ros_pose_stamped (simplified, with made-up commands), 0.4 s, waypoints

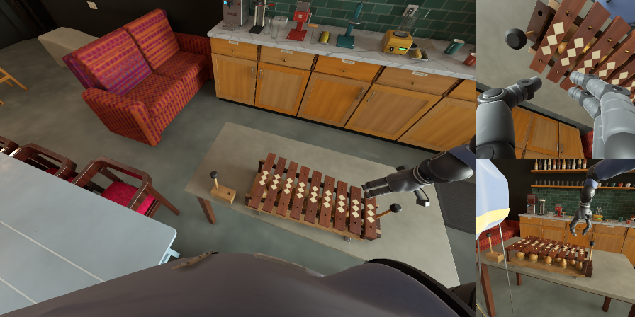R 457 -538 276, 19 2 -98, -17 99 -2, 47, tips 0 -36 176, 15 34 178, -15 34 178. Base. Camera 125 -7 929, 58 4 -82, 5 -100 -1
pose: {position: {x: 0.4572, y: -0.5381, z: 0.2763}, orientation: {x: -0.083, y: 0.992, z: 0.000, w: 0.098}}
gripper: {position: 0.0473}
thumb: {thumb_x: 0.0000, thumb_y: -0.0356, thumb_z: 0.1761}
index: {index_x: 0.0152, index_y: 0.0339, index_z: 0.1779}
middle: {middle_x: -0.0152, middle_y: 0.0345, middle_z: 0.1778}
base: {forward: 0.0000, left: 0.0000, turn_left: 0.000}

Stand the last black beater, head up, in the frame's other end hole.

pose: {position: {x: 0.5174, y: -0.4004, z: 0.2762}, orientation: {x: -0.059, y: 0.994, z: 0.001, w: 0.097}}
gripper: {position: 0.0469}
thumb: {thumb_x: 0.0000, thumb_y: -0.0354, thumb_z: 0.1761}
index: {index_x: 0.0152, index_y: 0.0340, index_z: 0.1779}
middle: {middle_x: -0.0152, middle_y: 0.0338, middle_z: 0.1777}
base: {forward: 0.0000, left: 0.0001, turn_left: 0.000}
